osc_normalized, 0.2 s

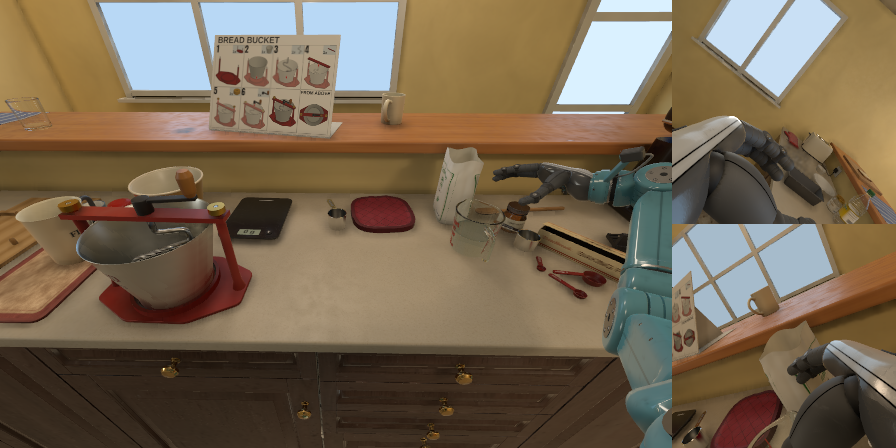R 465 -629 182, 49 79 -37, 85 -53 0, 96, tips 15 -18 119, 21 112 120, 4 113 121. L 508 443 380, 99 0 -15, 0 -100 1, 50, tips 15 -14 124, 24 -79 125, 6 -79 125. Base. Head -27 35. Camera 157 -40 454, 74 -37 -57, -45 -89 0

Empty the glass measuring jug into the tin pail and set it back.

[0.008, 0.018, -0.156, -0.006, 0.003, 0.001, -1.00, 0.000, 0.000, 0.000, 0.000, 0.000, 0.000, 0.000, 0.000, 0.000, 0.000, 0.000, 0.000, 0.000, 0.000, 0.000, -0.04, 0.000, 0.000, 0.000, 0.000, 0.000, 0.000, 0.000, 0.000, 0.000, 0.000, 0.000, 0.000, 0.000, 0.000]
